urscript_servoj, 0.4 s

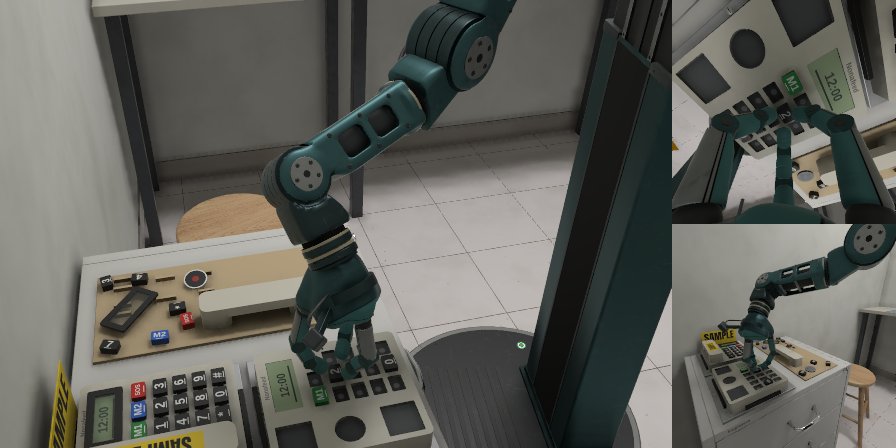R joints -38 27 50 40 -82 80, 381 326 64, 1 1 -100, 65 -76 0, 21, tips 0 -19 153, 17 10 153, -16 9 153. Torso joints 756. Base. Camera 411 914 696, -4 -81 -58, -100 5 0
servoj([-0.6664, 0.4793, 0.8811, 0.7065, -1.4244, 1.3897])
rq_move(219)
set_thumb([0.000, -0.019, 0.153])
set_index([0.017, 0.010, 0.153])
set_middle([-0.016, 0.009, 0.153])
set_torso([0.756])
set_base([0.000, 0.000, 0.0000])

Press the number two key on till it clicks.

servoj([-0.6648, 0.5079, 0.8206, 0.7067, -1.4123, 1.3777])
rq_move(247)
set_thumb([0.000, -0.010, 0.153])
set_index([0.009, 0.005, 0.153])
set_middle([-0.008, 0.005, 0.153])
